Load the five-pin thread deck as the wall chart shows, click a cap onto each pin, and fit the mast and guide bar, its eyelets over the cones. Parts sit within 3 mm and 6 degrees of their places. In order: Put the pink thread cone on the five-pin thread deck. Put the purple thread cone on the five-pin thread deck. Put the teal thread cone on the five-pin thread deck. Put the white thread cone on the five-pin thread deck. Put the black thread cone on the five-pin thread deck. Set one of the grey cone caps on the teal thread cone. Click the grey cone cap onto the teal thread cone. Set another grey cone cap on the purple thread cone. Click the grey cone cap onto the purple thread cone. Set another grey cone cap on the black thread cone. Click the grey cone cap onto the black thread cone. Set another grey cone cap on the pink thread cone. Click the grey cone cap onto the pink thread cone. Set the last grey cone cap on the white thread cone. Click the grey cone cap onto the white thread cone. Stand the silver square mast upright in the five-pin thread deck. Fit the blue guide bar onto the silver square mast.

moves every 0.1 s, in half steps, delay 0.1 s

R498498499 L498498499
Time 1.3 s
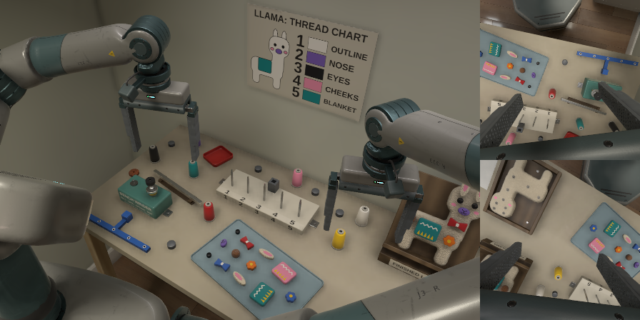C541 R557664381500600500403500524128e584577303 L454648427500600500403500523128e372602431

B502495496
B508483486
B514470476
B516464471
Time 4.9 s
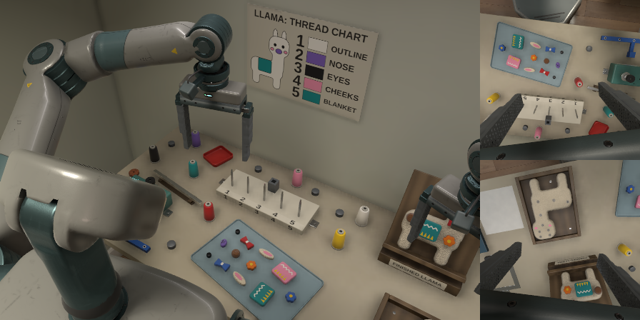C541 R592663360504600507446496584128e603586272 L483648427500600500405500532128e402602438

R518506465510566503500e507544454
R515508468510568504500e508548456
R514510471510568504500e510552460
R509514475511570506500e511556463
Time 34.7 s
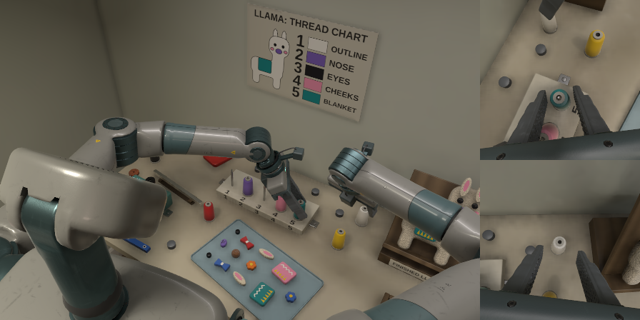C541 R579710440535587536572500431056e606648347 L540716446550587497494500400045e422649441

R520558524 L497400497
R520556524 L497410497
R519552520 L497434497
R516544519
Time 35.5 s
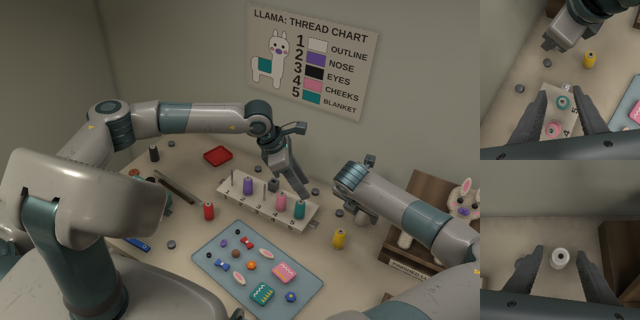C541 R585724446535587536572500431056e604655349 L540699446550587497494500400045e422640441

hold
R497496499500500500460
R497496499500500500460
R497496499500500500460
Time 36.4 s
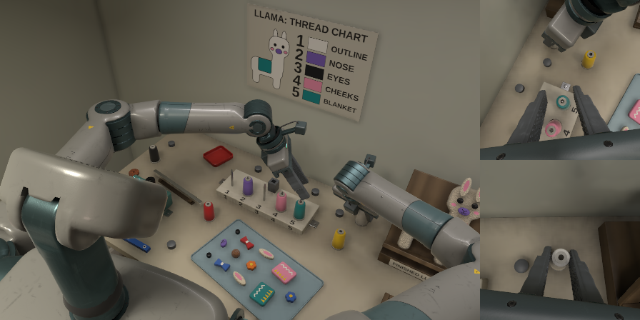C541 R585723446534587536572500431030e605654349 L539699447549587498495500400045e419640442

R480386504498494501500 L383506558499470507500e406486514
R454384514496484501500e494444524 L369508565499466507500
R423398524493474503500e482446542 L361508568499464507500
R397428534493464503500 L361508568499464507500
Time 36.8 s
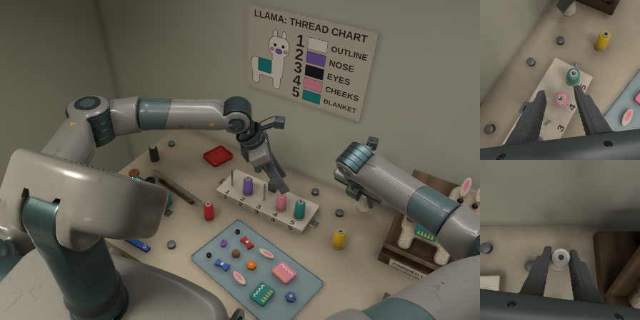C541 R581706447532587537576500434030e604646351 L521700456546589505511499401048e403637444

R381456541491458504500 L360510569498464505503
R371476545493454503500 L360510571498462505500
R367484545493452503500 L360510571500462504500
R365488545495452504500 L361508568501462504500
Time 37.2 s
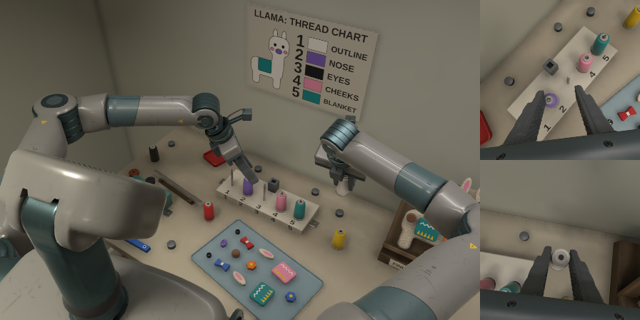C541 R563699454522590538588499453030e598643361 L499702468542590513532499405051e385637443

R367488545497452503500 L361508568501464504500
R367488545498452505500e447496562 L361508568501464502500e407502477
R367488545500450504500e445494561 L361508568501462502503e409498476
R367488545501450504500 L361508568503462501500e412500473
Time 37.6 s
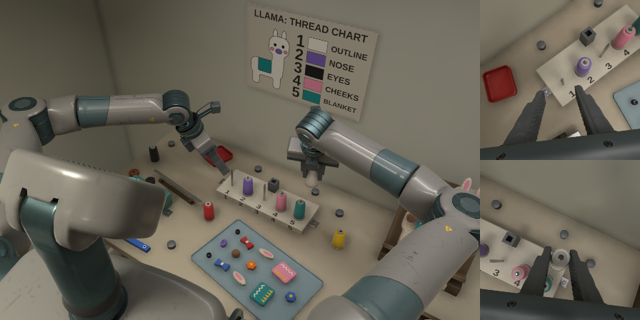C541 R542697462509591540598499479030e590642371 L477704479537590521550500414053e368637440

R367490545503452503500 L361508568504462499500e415506470
R369490544505452502500 L362508570504464499500e419504470
R367488545505452502500 L362508570504464499503
R369488544508452503500 L364508569506462498500
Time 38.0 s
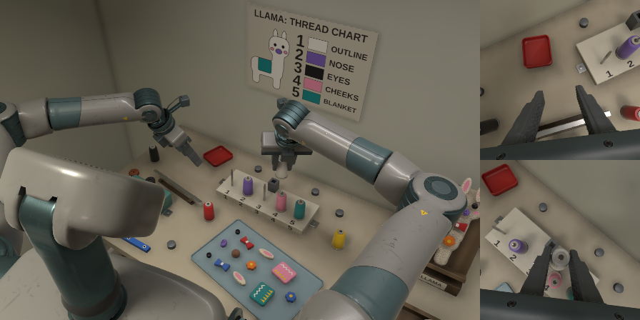C541 R520696469497591542600501506030e580642380 L455705491533590530567500426057e354637434

R369488544510452503500 L363506568505462496500
R373492542512454502500 L365506567505464496500
R380500539512456502500 L371504565507466495500
R407514531510466503500 L390504555507470495500
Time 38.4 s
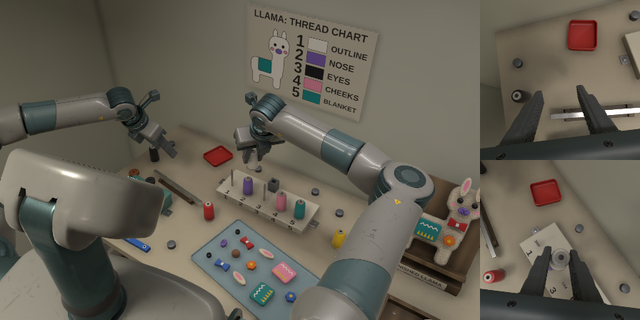C541 R499695477485589544595501532030e569643388 L433707502528588538581500441057e342639428

R437524521507476501500 L418504542505476496500e471504481
R469522508 L449502524
R487512501
L492496501
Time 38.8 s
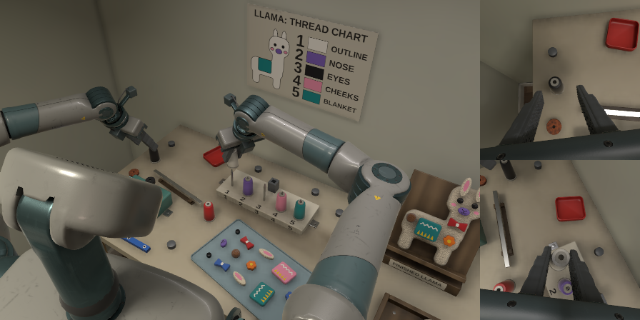C541 R489698480478587544590500544030e565646391 L420708509525587543587499451057e338639425

hold
L499496498
hold
hold
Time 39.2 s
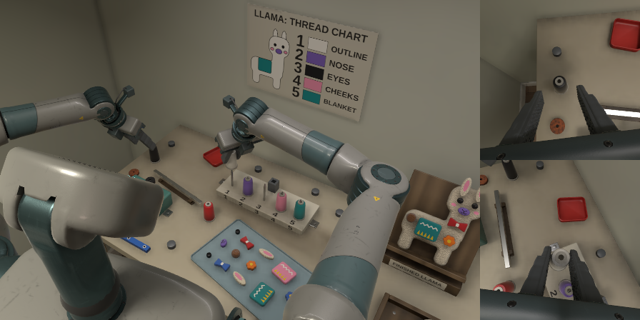C541 R488699480478587544590500544030e564646391 L419708509524587544588500452057e337639425

hold
R505498496 L505496496
L505496496
hold
hold
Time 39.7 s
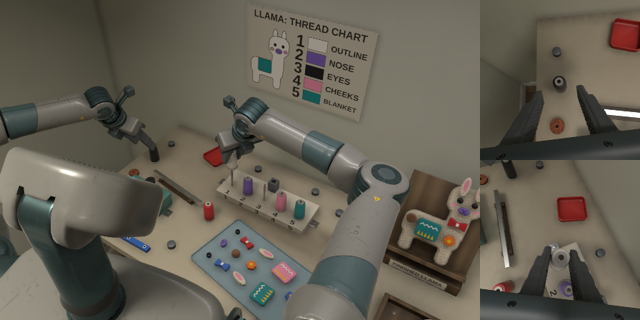C541 R489699480478587544590500544030e565646391 L419708509524587544588500452057e338639425

hold
R500512496
R499528496
R499548496503500501500
R499560496
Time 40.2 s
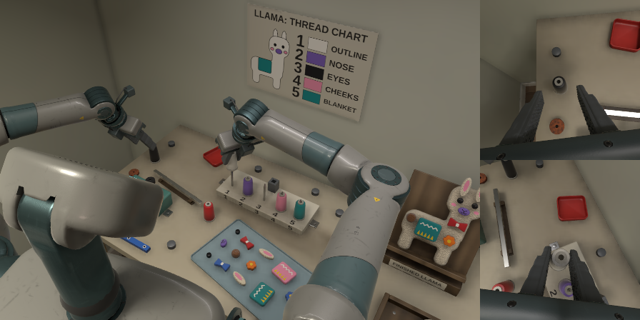C541 R489701480478587544590500544030e565648391 L419708509524587544588500452057e338639425

R500574496
R501578497
R501570497
R501554497
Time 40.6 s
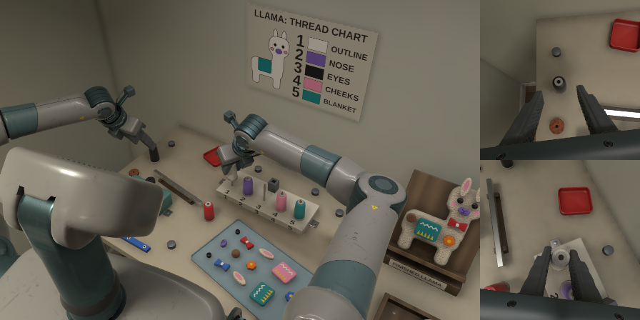C541 R489713480478586545590500544030e564656389 L419708509524587544588500452057e338639425

R501532497
R501514497
hold
hold
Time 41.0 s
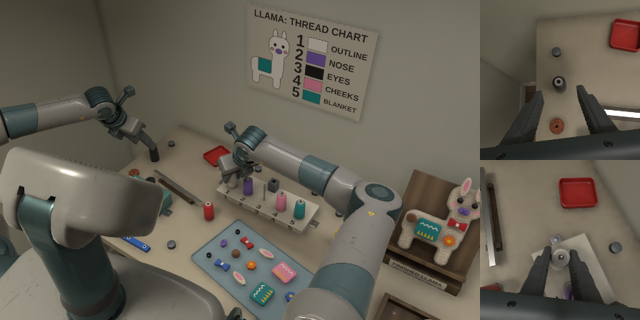C541 R489719480478586545590500544030e564659389 L419708509524587544588500452057e338639425

hold
R501498497500500500513
hold
hold
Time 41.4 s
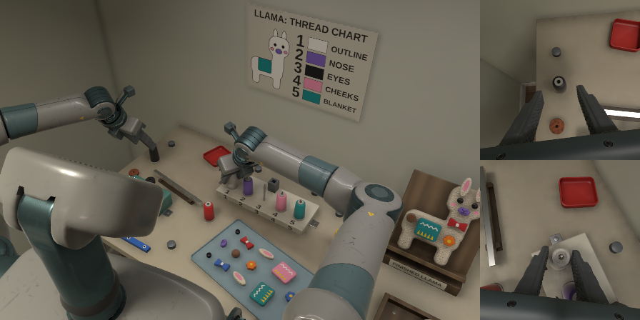C541 R489719480478586545590500544043e564659389 L419708509524587544588500452057e338639425

hold
R501494497 L502500499
R501472497 L507514506
R501446497 L510530515
R501416497e502448510 L513546523
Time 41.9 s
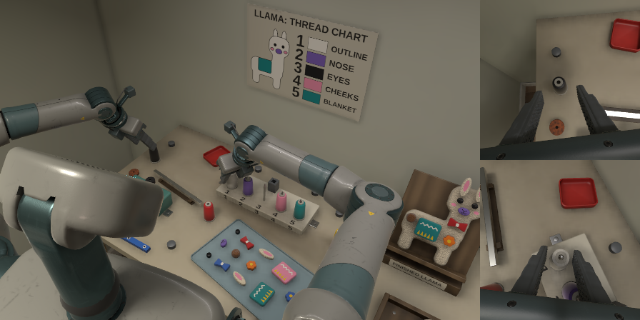C541 R489716480478586545590500544043e564657389 L420710510524587543588500452057e339640426

R501400497 L516554528
R501404497 L517558527
R500420496 L517554527
R500450496 L515548522
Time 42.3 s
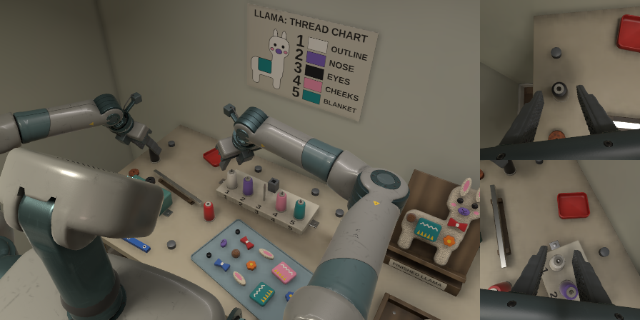C541 R489701480478586545590500544043e565648390 L422719515524587543588499452057e344645429

R501474497 L512538519
L509524512
hold
hold
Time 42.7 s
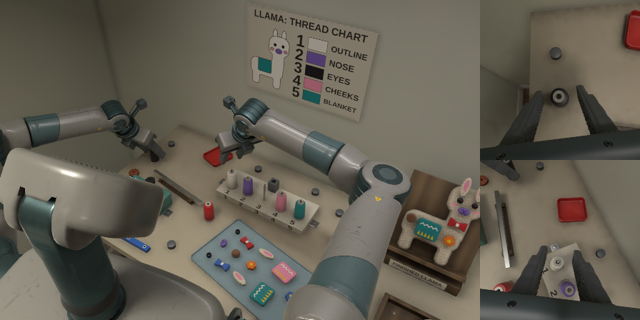C541 R489699480478586545590500544043e565646391 L424724518524587543588500452057e347648431

hold
hold
L501498497500500500460
L501498497500500500460
L501498497500500500460
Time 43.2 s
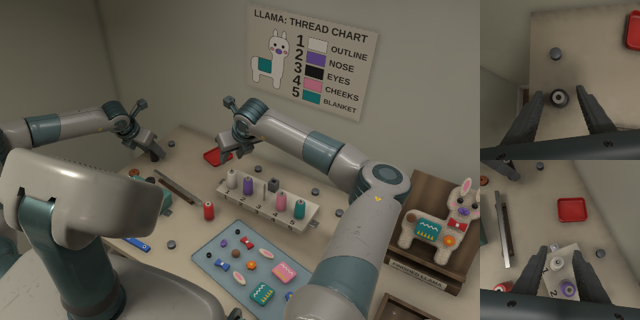C541 R489698480478586545590500544043e565646391 L424724518524587543588500452030e347648431

L501496497500500500490
R514498492500504500500 L501482497500500500490
R538502487497508499500 L501458497500500500490e501478502
R571506478497516499500 L503422497
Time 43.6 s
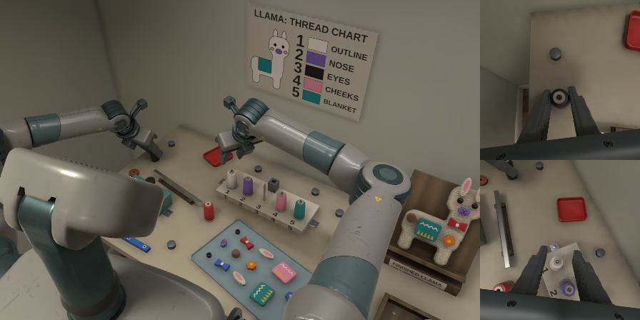C541 R490699480479587545590500543043e566646390 L424723518524587543588499452030e347647431

R600510469497522499500 L510392492501502502500
R621514463497528499500 L530382479499510503500
R632514458497530499500 L556388463498520505500
R634516459496532500500 L584414447496530506500
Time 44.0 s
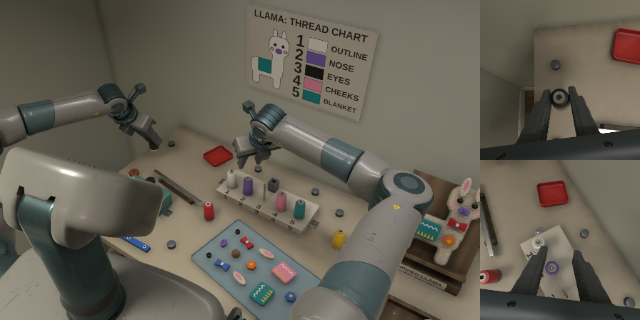C541 R508701475485587546595500530043e577647382 L428706516525587542585500448030e347639431

R636516458497532499500 L605444434494536507500
R636516457497532499500e545508461 L619468426494540507500e559480528
R635516455500532500500e568502432 L626482422493544505500e564484530
R635516450500532500500 L627486419495546504500
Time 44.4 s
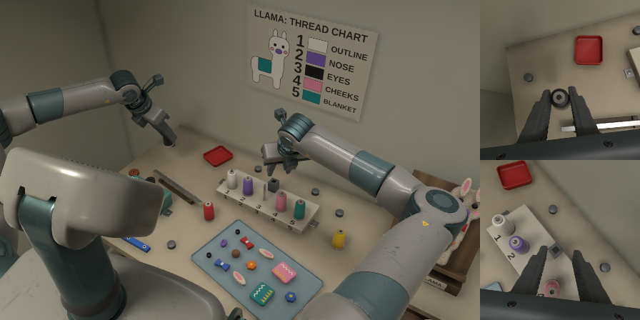C541 R529704468494588547599500512043e588648372 L445699505530589534573501431030e354635435

R633516445502532499500 L627488419494546502500
R628514438502532499500 L627488419496546501500
R623514430502532499500 L627490419496546500500
R613514422502532499500 L627490419497546499500
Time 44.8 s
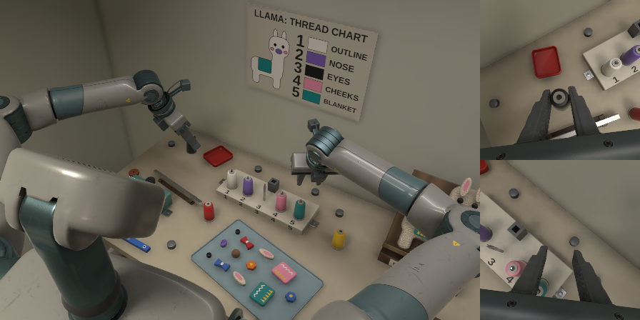C541 R550706459503588548600500495043e599649358 L466697493536590523553501415030e365634439

R603514412502530499500 L627490419499546498500
R584512415502526499500e546506415 L627488419499544496500e589502518
R563508425502520499500e536500429 L627488419500544494500e589504518
R539506446502514499500 L625486420500544494500
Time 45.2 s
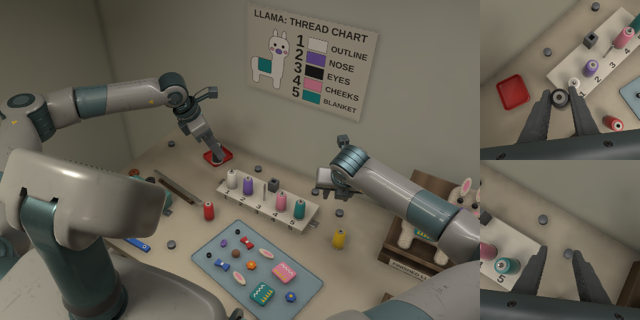C541 R565709446510587549598500480043e608650344 L486696480542590512530499405030e378634442

L625488420501546493500
R505500485 L622490423501544491500
L619496425503542490500
L600506437503536490500
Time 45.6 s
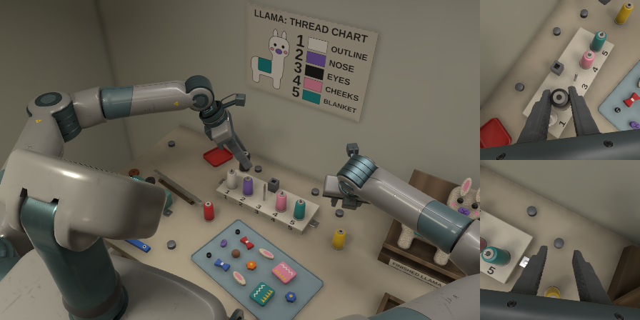C541 R567709443512587549597500476043e609650341 L506695468547588502506499400030e393636444

L573520451501526493500
L542526470500516496500
L519518484
hold
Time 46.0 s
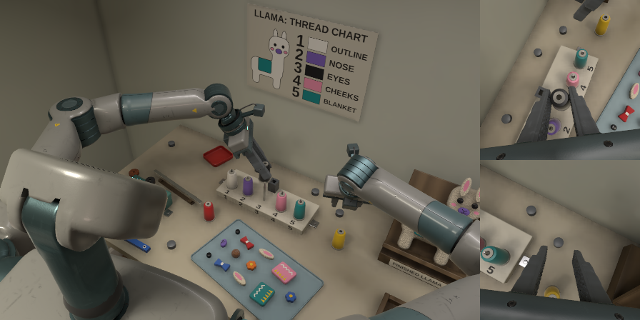C541 R568709442512587548597500476043e609650341 L516698462549587497494500400030e400640444

hold
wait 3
L496498500
R496498500 L493500499
hold
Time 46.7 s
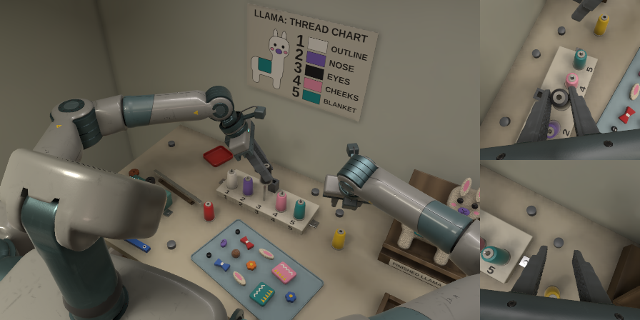C541 R568709442512587548597500476043e609650341 L517699462549587496493500400030e400640444

R496498500
hold
hold
L498512501
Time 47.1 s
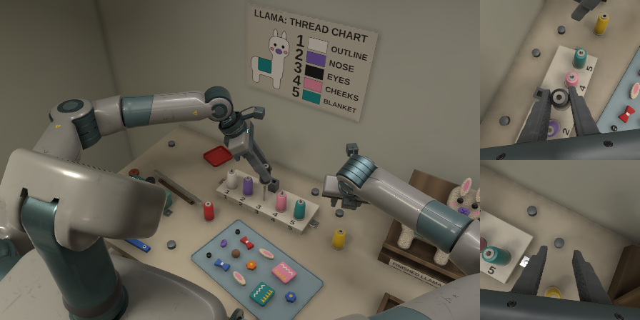C541 R567709443512587548597500476043e609650341 L516699462549587496493500400030e400641444

L496528501
L496548501
L496562501
L497574499
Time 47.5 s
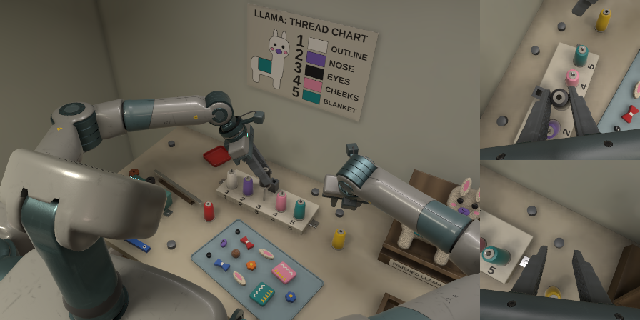C541 R567709443512587548597500476043e609650341 L516705462549587496493499400030e400644444

L497578499
L499570498502500499500e507538495
L497554499e505530496
L499532498e503518497
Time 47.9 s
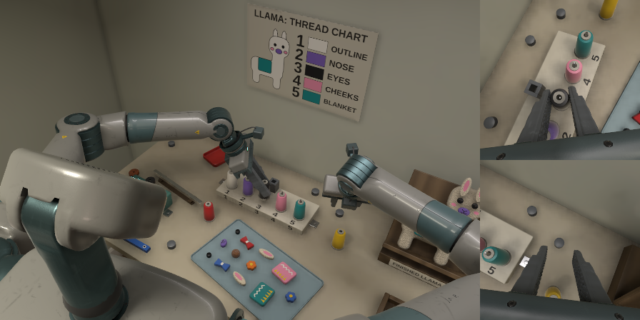C541 R567709443512587548597500476043e609650341 L516717462550587497493500400030e400651443

L497516497e504510499
hold
hold
hold
L497500499500500500513
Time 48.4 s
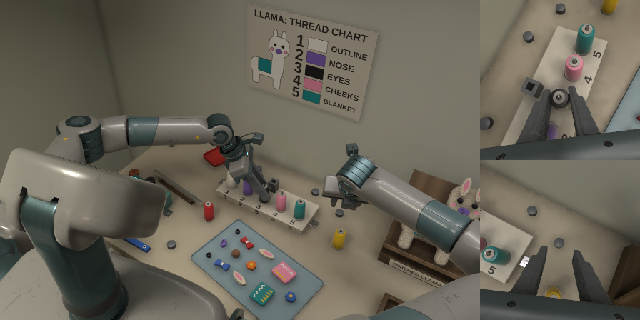C541 R567709443512587549597500476043e609650341 L516719462550587497494500400030e400651443

hold
hold
hold
R498506505 L499484498
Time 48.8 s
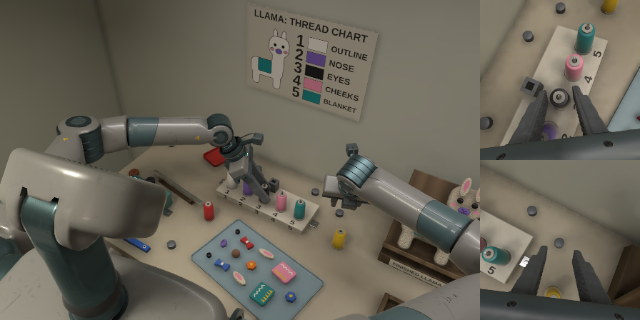C541 R567709443512587548597500476043e609650341 L516719462550587497493500400043e400651443

R500526515 L499460498
R502546527 L499430498
R505560535 L497404499
R506564536 L497398499
